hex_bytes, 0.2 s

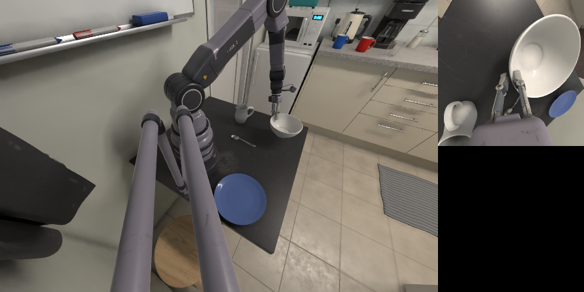R 289 458 616, 14 94 -30, 42 -33 -85, 11. Camera 565, 0 75 67, 100 0 0

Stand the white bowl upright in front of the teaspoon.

63A9298678057C688AFD1
